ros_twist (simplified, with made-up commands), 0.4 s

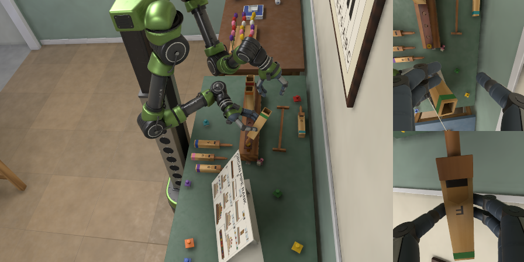R 398 -254 356, 88 -33 -36, 29 94 -16, 29, tips 0 -22 143, 12 24 146, -12 24 146. L 463 -162 470, 13 -2 -99, 99 -12 13, 53, tips 0 36 145, 12 -34 147, -12 -34 146. Base. Camera 458 -1216 1481, -22 62 -76, 98 16 -14

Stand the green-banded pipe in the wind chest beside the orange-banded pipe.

right_twist: {linear: {x: 0.134, y: 0.143, z: -0.036}, angular: {x: 0.10, y: -0.79, z: 0.40}}
right_gripper: {position: 0.015}
right_thumb: {thumb_x: 0.000, thumb_y: 0.000, thumb_z: 0.000}
right_index: {index_x: 0.000, index_y: 0.000, index_z: 0.000}
right_middle: {middle_x: 0.000, middle_y: 0.000, middle_z: 0.000}
left_twist: {linear: {x: 0.000, y: 0.000, z: 0.000}, angular: {x: 0.00, y: 0.00, z: 0.00}}
left_gripper: {position: 0.054}
left_thumb: {thumb_x: 0.000, thumb_y: 0.000, thumb_z: 0.000}
left_index: {index_x: 0.000, index_y: 0.000, index_z: 0.000}
left_middle: {middle_x: 0.000, middle_y: 0.000, middle_z: 0.000}
cmd_vel: {linear: {x: 0.000, y: 0.000}, angular: {z: 0.000}}
